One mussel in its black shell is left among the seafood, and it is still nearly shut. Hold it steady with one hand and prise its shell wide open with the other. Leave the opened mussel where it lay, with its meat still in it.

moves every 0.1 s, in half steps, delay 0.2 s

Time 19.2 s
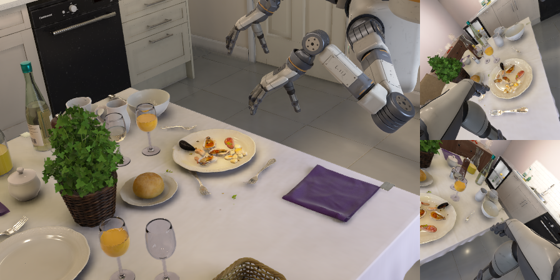C530 R519656679500600500402500518096t515488623i521606624m504606625r487607622l472604602e557614742 L533669597500600499598499482096t515512623i521394624m504394625r487393622l472396602e602660564

hold
Lm500502500
Li498500500m500519499r500511501l500502501
Li496500500m500544485r500542494l502524507
Li495500500m502554462r502563467l506554496
Lm502539457r503549448l507560467
Li498500500m502516471l505536455
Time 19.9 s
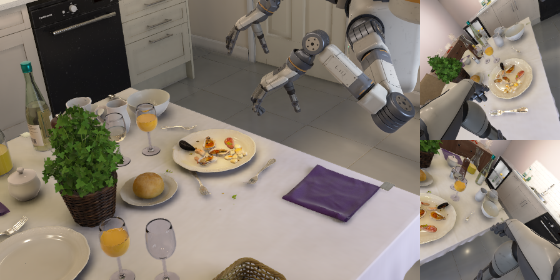C530 R519656679500600500402500518096t515488623i521606624m504606625r487607622l472604602e557614742 L533669597500600499598499482079t515512623i517394624m504441607r488440612l474426609e602660564

Ll501509466
Lm500501494l500499485
Lm500500495r500500498l500499496
Rt507504501i500503499m500501500 Lr500499496l500499498
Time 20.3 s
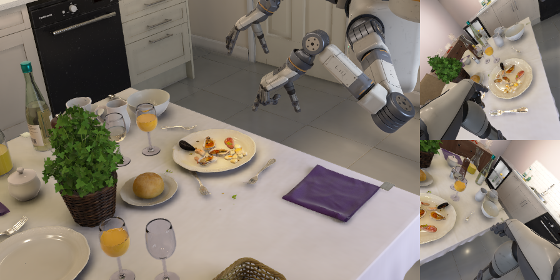C530 R519656679500600500402500518096t515488623i521606624m504606625r487607622l472604602e557614742 L533669597500600499598499482072t515512623i515395624m506457578r490461570l479462562e603660564

Rt537527501i501509496m500509499r500504499
Rt557557487i503525486m500522495r499513495l497504497
Rt548581466i505530479m500538483r497528485l494509493
Rt508585454i504527478m500534480r496530480l490516486
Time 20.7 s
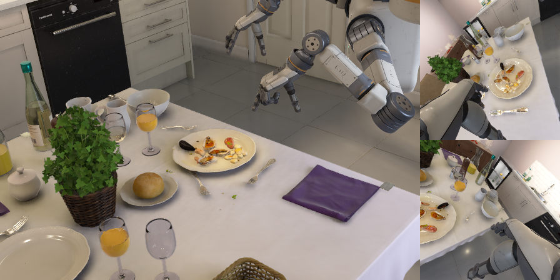C530 R519656679500600500402500518087t554515623i522616620m504618624r487612620l471605602e557614742 L533669597500600499598499482072t515512623i515394624m506457574r490460567l478461560e602660564

Rt484558465m501520484l491516485
Ri501505495m501508492r498509492l495507493
Rt488509496i501502498m500501499l498502497
Rt496497506i502493507m500475517r500488510l499498501
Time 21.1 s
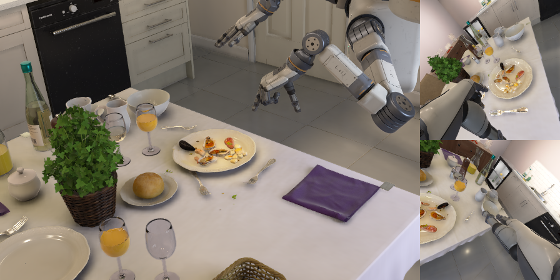C530 R519656679500600500402500518032t562599577i526641601m505652603r483642600l461620589e557614742 L533669597500600499598499482072t515512623i515394624m506457574r490460567l478461560e602660564

Rt491489513i502482514m500418518r503443522l502474514
Rt484483516i502476517m501395477r506404495l511434505
Rt477483511i502485509m501423444r506414452l516424470
Rt484489505i501489505m501472451r502458440l511453450
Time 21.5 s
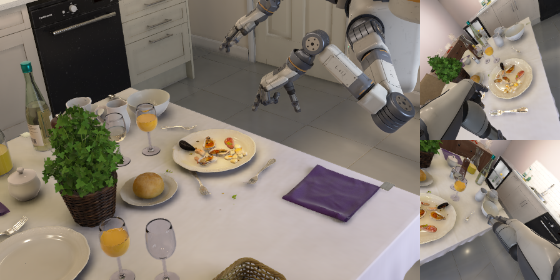C530 R519656679500600500402500518000t549590590i528623615m505567617r488579619l467584606e557614742 L533669597500600499598499482072t515512623i515394624m506457574r490460567l478461560e602660564

Rt491494501i500492504m500497479r501493464l507488464
Rt497497501m500500493
Rt500498500m500501495r500501497l501501495
Rl501500498 Le495508504
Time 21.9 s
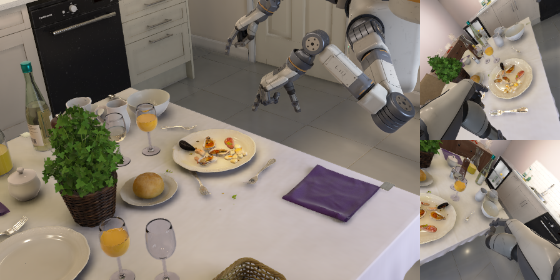C530 R519656679500600500402500518000t532579594i529611621m505539568r490537560l478537558e557614742 L533669597500600499598499482072t515512623i515394624m506457574r490460567l478461560e602660564

Rt500499500m500501498l500500498 Le486520509
Rl500501499 Le480526511
Rl500501499 Le477528513
L502500499e477528516
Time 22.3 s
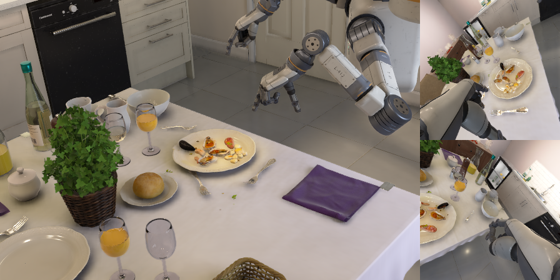C530 R519656679500600500402500518000t533578595i529610622m505540564r490538559l478537555e557614742 L533669597500600499598500482072t515512623i515394624m506457574r490460567l478461560e600663566

Le475528517
Le474528519
R493504495498498501500 L490502503t500491502i500509502
R482516484495494504500 L470508514501506502500t500488502i500511502e492488494
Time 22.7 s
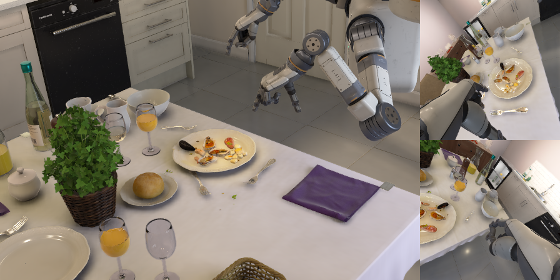C530 R519656679500600500402500518000t532578595i529610622m505540564r490538559l478538555e557614742 L533669597500600500598499482072t515512623i515394624m506457574r490460567l478461560e595670570

R466530471494488508500 L446516526503510503500t500487501i500514501e489474486
R452542457492486509500 L424524536504512505500t500490500i500511500
R444550450492484509500 L410528542504512505500t500491499i500510499e457466489
R444556450490484510500 L407530545504512505500t500492500i500503500e448462491
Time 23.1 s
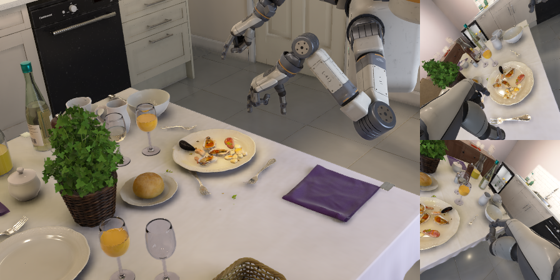C530 R512662673496600495401496511000t532578595i529610622m505540564r490538559l478538555e555618740 L522672602499600501597501475048t515497625i515411626m506457574r490460567l478461560e591665567

R448556455489486509500 L413530542505510506500t500496500i500503500e449468498
R450556458489486509500 L415532538505510506500t500499500i500503500e445492514
R450560458490486510500 L414536540507510505500t500499500i500502500e436518532
R451568460490486510500 L410540542507510505500t500493500i500507500m500500499r500500499l501500499e433538547
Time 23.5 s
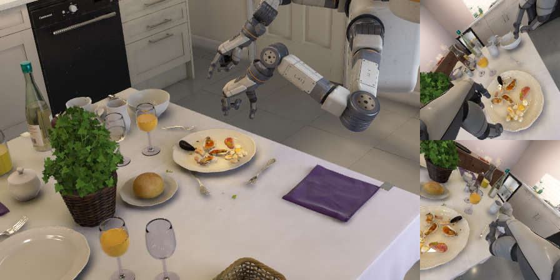C530 R501674662491599487400491500000t532578595i529610622m505540564r490538559l478538555e551628734 L503679611497600503594504467039t515490625i515417625m506457574r490460567l478461560e579658567

R453574458490484510500 L409546543505512506500t500499500i499500500m500499500l501500500
R456578461490484510500 L410550545504514507500i500498500m500500501
R458580464489484512500 L412556544505512506500m500500501
R465578469489484512500 L419558540505512506500
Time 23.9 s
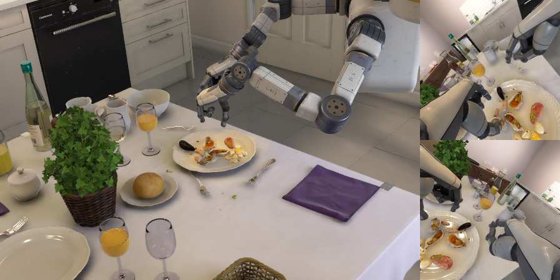C530 R490689653486597479402483489000t532578595i529610622m505540564r490538559l478538555e550639728 L483689621495600507591507458036t515488625i515419626m506456574r490460566l479461560e564666579

R470572476490486510500 L431556533504512507500
R478560482492488509500 L448548525504510507500
R486544489494488508500e511540491 L466536518504508505500
R492524494494492505500e509528498 L480520511
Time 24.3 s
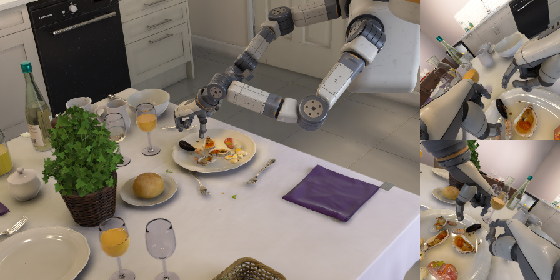C530 R484705647482594471405475480000t532578595i529610622m505540564r490538559l478538555e551650723 L468701628492599510586511451037t515489625i515417626m506456575r490460566l479461560e555670591

R496510498497498503500e504514499 L493508504501502502500
R500500500
hold
R500500500 L500502500
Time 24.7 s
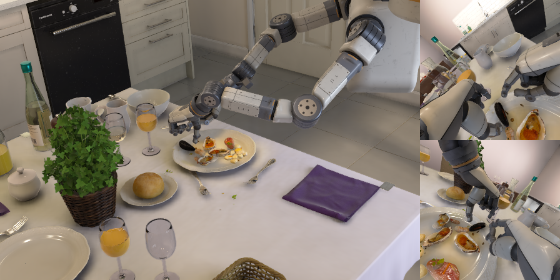C530 R483708646481593468407473477000t532578595i529610622m505540564r490538559l478538555e552654722 L466704629492599511585513449037t515489625i515417626m506456575r490460566l479461560e553670594

R496506493 L498516504500502500500
R497512484e505516481 L498530510500504500500
R498516481e507520477 L498530507
R499516483e507518477 L500522503
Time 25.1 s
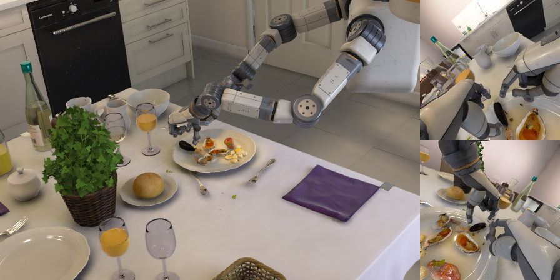C530 R482709644481593468407473477000t532578595i529610622m505540564r490538559l478538555e552655720 L466707630492599511584513447037t515489625i515417626m506456575r490460566l479461560e553671595

R497512487e506514482 L502516499
R498508491e503506487 L502510499
L502506499
Lt499501500
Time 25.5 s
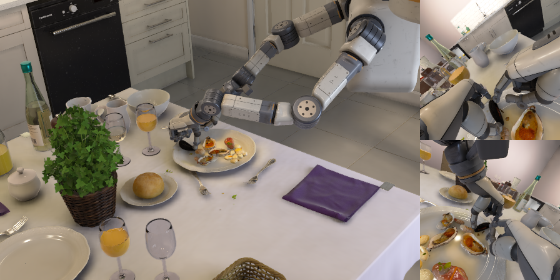C530 R482712641481593468406473477000t532578595i529610622m505540564r490538559l478538555e554658716 L466710631492599512584513447036t516488625i515417626m506456575r490460566l479461560e553672596

hold
Lt499502500
hold
Lt500496500i500505500
L503504497500498500500
L503504497500496500500t500496500i500505500
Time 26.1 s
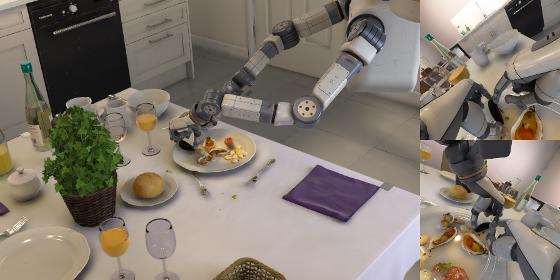C530 R482712641481593468407472477000t532578595i529610622m505540564r490538559l478538555e554658716 L466710631492599512584513447036t515488624i515417626m506456575r490460566l479461560e553672596

L503502497t499500500i500502500
L503502497t500495499i500506499m500500498r500500499l500500499
L503502497t500494499i500508499m500500497r500500497l500500497
L503502497501500502500t501493499i501508499m500500497
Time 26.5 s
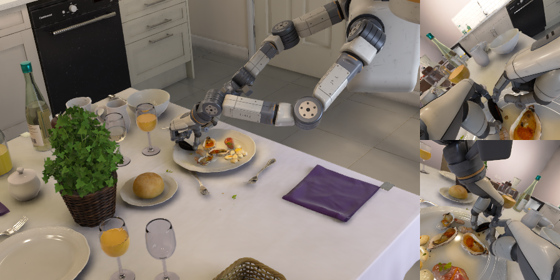C530 R482712641481593468407473477000t532578595i529610622m505540564r490538559l478538555e554658716 L466711630492599511585513449032t515485624i515420626m506456574r490460566l479461560e554673595

L503500497m500500497r500500497l500500497
L504500499501500502500t500494500i501508500m500500497r500500497
L504502499501498502500t500493500m500500497r500500497l501499498
Li500507499m500500497r500500497l501499498
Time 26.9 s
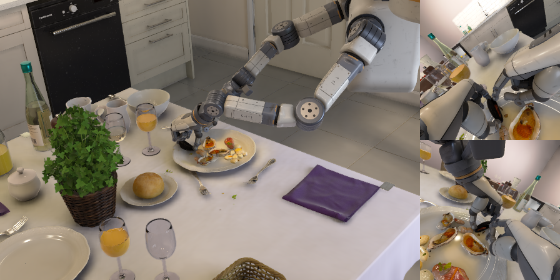C530 R482712641481593468407473477000t532578595i529610622m505540564r490538559l478538555e554658716 L467711630491599512585514449027t515482624i516424625m506456570r490460562l479460556e556673594

Lt501493499i501508499m500500497r500499498l500499498
Lm500500497l500500498
Lm500499498r499499499l500499498
hold
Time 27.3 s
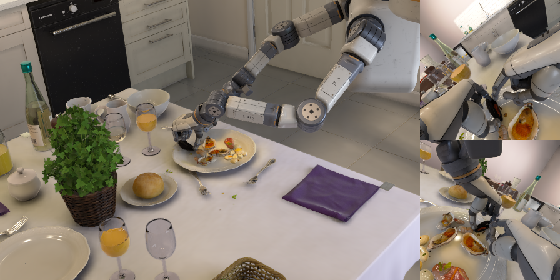C530 R482712641481593468407473477000t532578595i529610622m505540564r490538559l478538555e554658716 L467711629490599512585515450026t515481624i515424625m506456566r491460559l479459553e556674593

Lt501495499i500508499r500499499
R496502495 Lt501496500i500507499
R491500492 Lt501497500i500506499m500500501r500499501l500501501
R490504490 Li501505500m500501502l500501502
R491512492 Lt501497500m500501503r500500502l500501502
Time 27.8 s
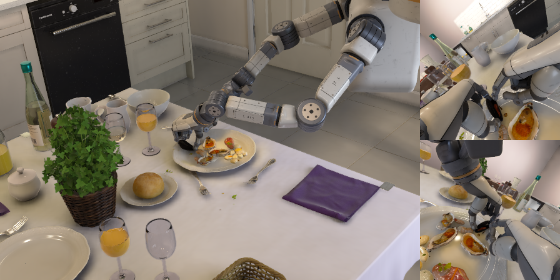C530 R481712640481593468407473477000t532578595i529610622m505540564r490538559l478538555e554658714 L467711629490599512585515450026t515481624i515424625m506455565r490458558l479459552e556673593

R492516494 Li500504500r500501502l501501502
R493516495 Lt500498500m500500502r500501502
R495514497 L503500500500492500500m500500502l500500502
R497512500 L506496501501478502500r500500501
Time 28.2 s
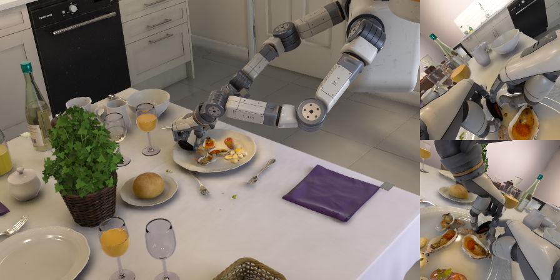C530 R479714639481593468407473477000t532578595i529610622m505540564r490538559l478538555e554659710 L467711629490599512585515450026t515481624i515424626m506456568r490459560l479460555e556673593

R501510502 L507492499500470503500r500500501
R501510504i499500500 L506492501501470504500m500500501r500500501
R501508504 L503494500503480503500t500497500
Lm500500501r500500501l501501501
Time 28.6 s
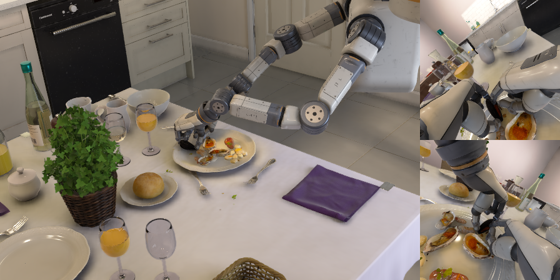C530 R479717639481593468407472477000t532578595i529611621m505540564r490538559l478538555e555660709 L468709629486599510592516464025t515481625i515426626m506456570r490459562l478460556e560676592

Ri499499500 Lm500500501
L500500500m500500502r500500501
Ri499498500 Lt500498500i500502500r500500501l500500501
L499498496494508499500t500494499i500505499m500499500l500499500
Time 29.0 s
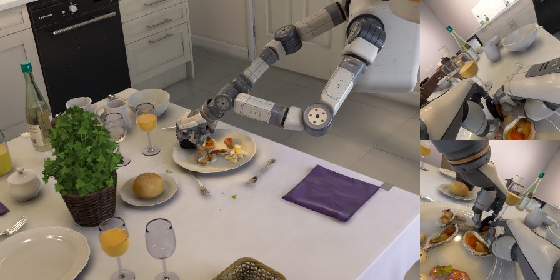C530 R479717639480593468407472477000t532578595i529611621m505540564r490538559l478538555e555660709 L469709629485598511594518470023t515480625i515427625m506457571r490459563l479461557e560677592

R500502500i498497501 L498494491487518500500m500500498r500500498l500499499
L497492487486524501500t500494499i501506499m500500497l500499498
Ri498497501 L497492487486524501500m500500497r500500497l500500498
Ri499497501 L498492488484524500500t500496499i500505499r500499498l500500498
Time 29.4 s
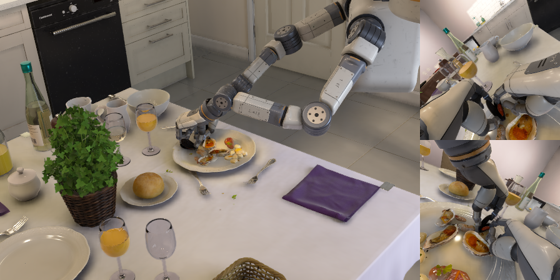C530 R479717639480593468407472477000t532578595i529611621m505540564r490538559l478538555e555660709 L468708628486599506591516461016t515475624i515431625m506456570r490459562l479460557e559674591

Ri499497502 L501494492486522499500t500495499i500505499m500500497r500499497l500499498
L501498494493512498500t500495499i500505499m500500497l501499498
L500500497497504500500t501495499i501505499m500500497r499499497l501499498
Ri500498501 Lt501496499i501505499m500499498l500499498
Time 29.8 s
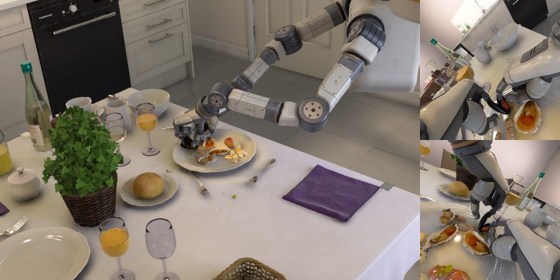C530 R479717639480593468407472477000t532578595i528610621m505540564r490538559l478538555e555660709 L468707625486599498583510445008t515470623i516436624m506456566r490458559l478459554e556671590

Lt500495499i500505499m500499498r500499498
R500500500500500500500i500499500 Li500504499m500499499l500500499
Ri500499500 L500500500500502500500t500500501i500501501l500500499
R500502500 L502500499497504500500t500502501i500498501
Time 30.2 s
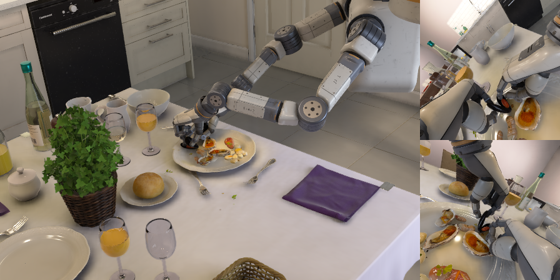C530 R479717639480593468407472477000t532578595i528609622m505540564r490538559l478538555e555660709 L468707625486599498582510444002t516465622i516441623m506456563r490457557l478458552e556671590

L502498496494512499500i500500501m500500502r500501501l501501501
L502496493489520499500t500500501m500500503r500501502l501501502
L500498497484524500500t500498500i500503499
L498500501484524500500t500497500i500504499m500500501
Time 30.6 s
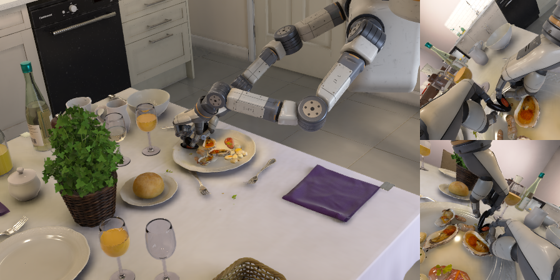C530 R479717639480592468407472477000t532578595i529609622m505540564r490538559l478538555e555660709 L469706624487599495578508438004t516466623i516440625m506455564r490458557l478459552e555670590

L499498506484524500500t500496499i500504499m500500499r499499499l500500499
L499500506484524500500t500495499i500505499m500500498l500499499
Ri500499500 L499500506492516499500t500497499i500503499r500499498l500499499
L500500503497508500500t500501500i500500501r500500499
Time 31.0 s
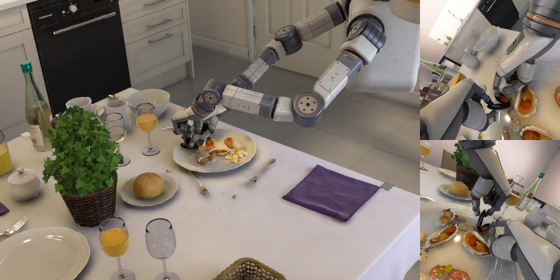C530 R479717639480592468407472477000t532578595i529609622m505540564r490538559l478538555e555660709 L469706624485598486566499425000t516463623i516443624m506456565r490458558l478459552e552667592

Ri499500500 Lm500500501r500501501l501501501
Ri499500500 L500500500i500501500m500500502r500501502
Lt500498500i500503499
Lt500497500i500504499
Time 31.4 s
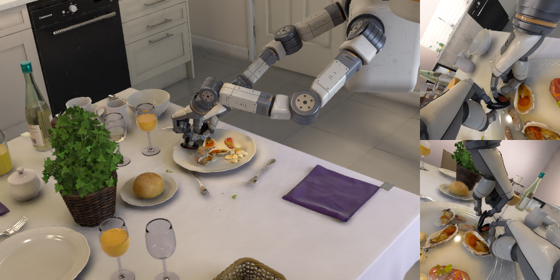C530 R479717639480592468407472477000t532578595i529609621m505540564r490538559l478538555e555660709 L469706625484597484561497421000t516463623i516443625m506456564r490458557l478459552e552667592

Lt500497500
Lt500499500i500501500
Lt500499500i500502500
Ri499500500 Lm500500501l500500501
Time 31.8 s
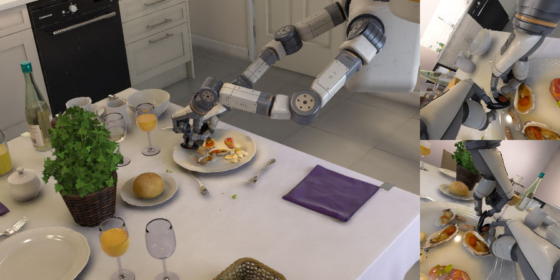C530 R479717639480592468407472477000t532578595i529609621m505540564r490538559l478538555e555660709 L468706625485598484561497421000t516462623i516444624m506456565r490458558l479459553e552667592

Lt500498500r500500501
Lt500497500i500503499
hold
Lt500497499
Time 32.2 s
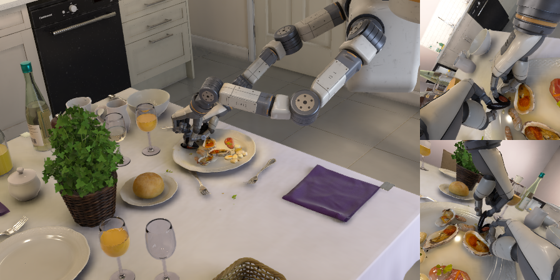C530 R479717639480592468407472477000t532578595i529610621m505540564r490538559l478538555e555660709 L468706625485598484561497421000t515462624i516445625m507456566r490458559l478459554e552667592

Lt500497499i500504499
R500500500 L497502497503506497500
R500498500 L492502494509516495500
R498496501 L487502490515524496500
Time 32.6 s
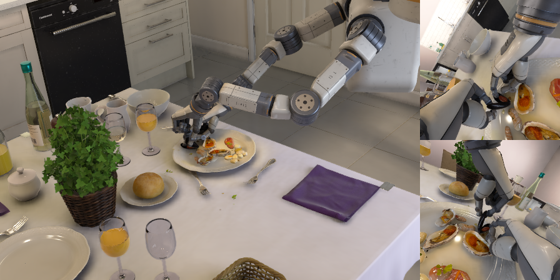C530 R479717639480592468407472477000t532578595i529610621m505540564r490538559l478538555e555660709 L468706625485598484561497421000t515461624i516445625m507456566r490458559l478459554e551667593

L487504490515528496500t501496499i501504499
L488504492515526496500t501495499i501505498r500500499
R500502500 L486504493513524497500t501494498i501507497m500500499l500500499
Ri500500501 L489506496510522497500t500493498i501508497m500500498r500499498l500499498
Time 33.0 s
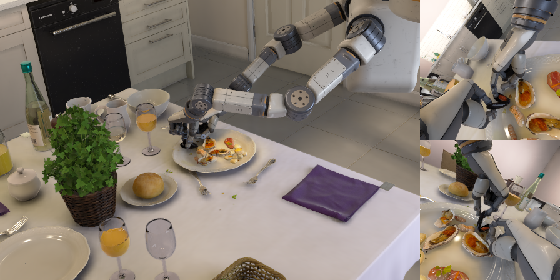C530 R479717639480592468407472477000t532578595i529610621m505540564r490538559l478538555e555660709 L466707623487599497546503411000t516461624i516445625m507456566r490458559l478459554e545662598

R500504500 L496504498506514498500t500492497i501509497m500500497r500499498
Lt501491497r500499498l500499498
L500502497500500500500t501495498i501505498
Lt501498499i501502499l501500500
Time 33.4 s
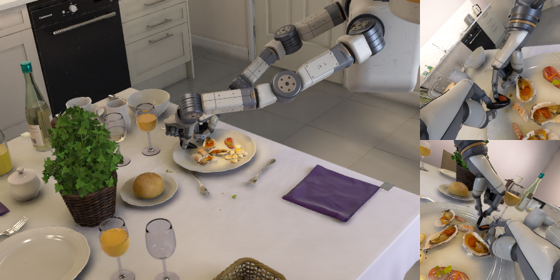C530 R479717639480592468407472477000t532578595i529612621m505540564r490538559l478538555e555660709 L465707623490599505533509406000t515460623i516446625m507455564r490457557l478458552e539655604

R500500500500500497500i499498500 Li500502499m500500501r500500501
R500502500 Lt500499500i500501500l500500501
L503498497t499500500i499500500m500500499r500500499l499500500
L505498496495500497500t500502500i500498500m500500499r500500499
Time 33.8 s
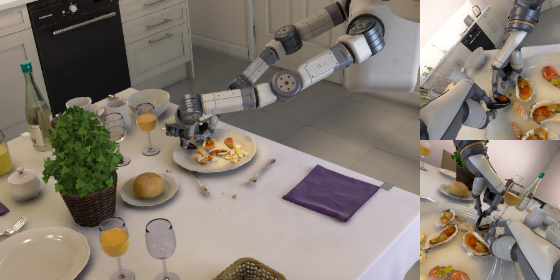C530 R479717639481593467407472477000t532578595i529611621m505540564r490538559l478538555e555660709 L465707623490599506534509406000t516461623i517445625m507455564r490457557l478458551e539655604

Ri499498501 L504498492489500496500t500504500i499496500
L507500486485502497500t500514501i499486500m500500503r500501502l501500501
Ri498498501 L511502478483502495500i499484500m500500504r500502506l502503503
L512504477483502495500i499487499m500503506l501501503
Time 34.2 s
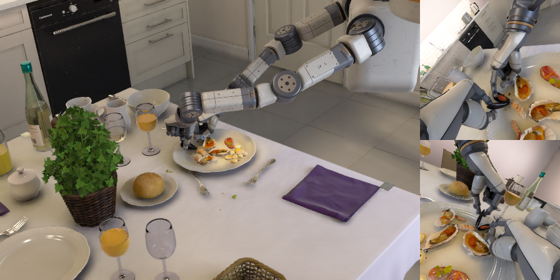C530 R479717639481593468407473477000t532578595i529611621m505540564r490538559l478538555e555660708 L466707622491600500534503406001t515464624i516441625m507455563r490457556l477458552e540656603

L512504480483502495500t500504500i500497500m500501506r500501503l501502503
R500502503i499498501 L513506481483500495500m500500506r500500502l500501505
L512504483485500494500i500503501r500500502
R500502503i498497501 L510506487485502494500i500503500
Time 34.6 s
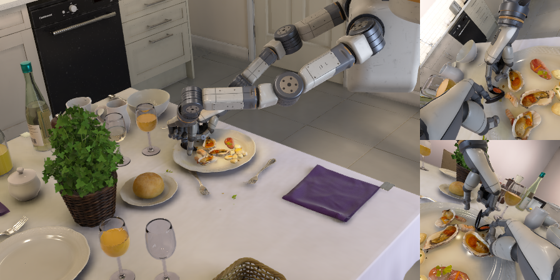C530 R479717639481593468407473477000t532578595i529611621m505540564r490538559l478538555e555660709 L468708616494599487532490406019t515476624i515427625m507457571r490459562l479461556e542657600

R501502502 L508508488483502495500r500500502
R503502503 L506512492483502495500i500502500
L505512496485502494500i500501500r500500502
L503510500489502496500
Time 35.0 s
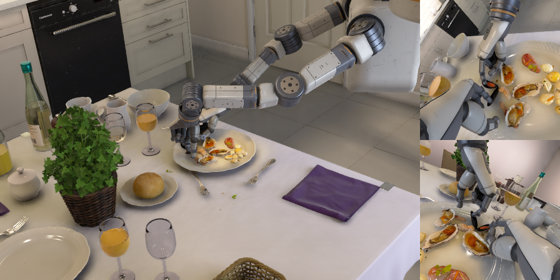C530 R479717639481593468407473477000t532578595i529610621m505540564r490538559l478538555e555660709 L471709613498597475531477408018t515476624i515429625m507457574r490459565l478461559e542657600

R500502500 L501508502492500499500
R500502500 L501506502494500499500
Li500499500
hold
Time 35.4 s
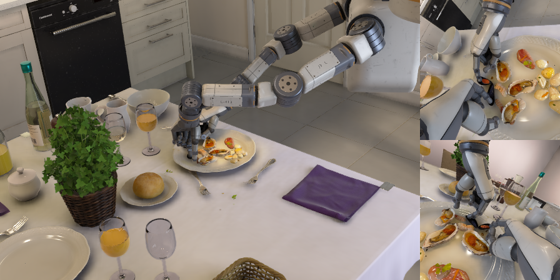C530 R479717639481593468407473477000t532578595i528610621m505540564r490538559l478538555e555660709 L471711612499595468530469410018t515476624i515431625m507457574r490459566l478461559e541657601

hold
R500500500 L500498500
R500498500i499497501 L500492500
R501490502 L498482501
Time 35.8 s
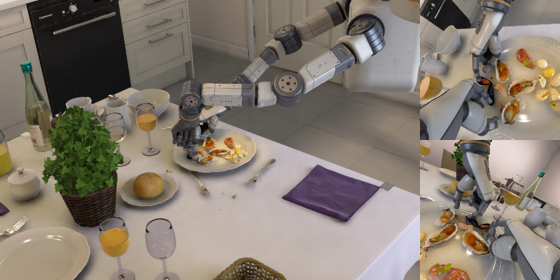C530 R479717639481593468407473477000t532578595i528610621m505540564r490538559l478538555e555660709 L471711612500594467530469410018t515476624i515430625m507457574r490459566l478461559e541657601

R501482504i500498500 L498470501
R504468507i501501499 L503456497
R508456516i501502499 L505446491
R520444530i501502500 L514438479
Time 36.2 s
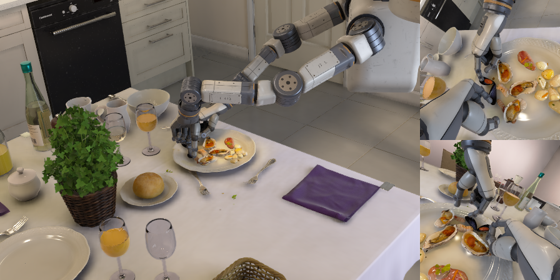C530 R479715640481593468406473477000t532578595i528607622m505540564r490538559l478538555e554658713 L471706612500594467530469410018t515476624i515430625m507457574r490459566l478461559e541655600

R530440540 L520436471
R533448540 L523448468
R531462534 L521464475
R519482520500500500500 L513482484
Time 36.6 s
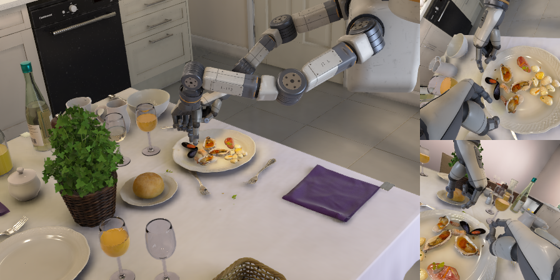C530 R484703647481593468406473477000t532578595i529610622m505540564r490538559l478538555e552653728 L475692607499594467530469410018t515476624i515430625m507457574r490459566l478461559e543652594

hold
R500500500
hold
R497502497
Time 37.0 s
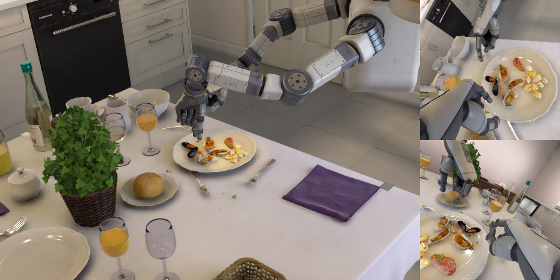C530 R488699651481593468407473478000t532578595i529609622m505540564r490538559l478538555e553652732 L477689605500595467530469410018t515476624i515430625m507457574r490459566l478461559e544651592

R493510482502496499500
R489520465505494496500
R482532453508492494500
R479540445508490494500e500518418
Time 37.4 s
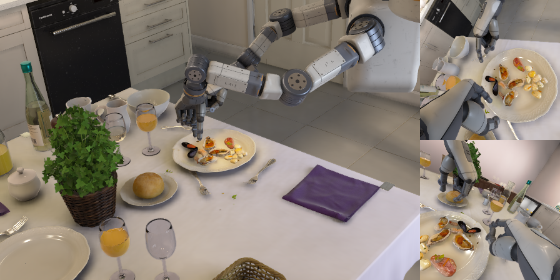C530 R487701648482593468407474476000t532578595i529609622m505540564r490538559l478538555e552652727 L477689605500595467530469410018t515476624i515430625m507457574r490459566l478461559e544651592

R480544454506490495500e506526422
R488544466505494496500
R493534482503498500500
R497526490501498502500
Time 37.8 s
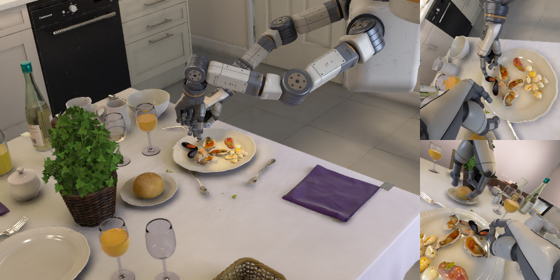C530 R483709638488595472407479468000t532578595i529609622m505540564r490538559l478538555e553655711 L477689605500595467530469410018t515476624i515430625m507457574r490459566l478461559e544651592

R497518497
R499514498
R499510498
R499506498
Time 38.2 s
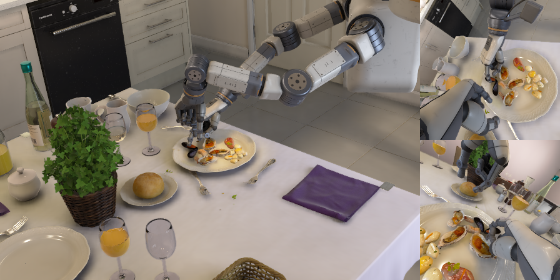C530 R482715636488596473408480467000t532578595i529609622m505540564r490538559l478538555e554657707 L477689605500595467530469410018t515476624i515430625m507457574r490459566l478461559e544651592

hold
hold
hold
Ri500501499
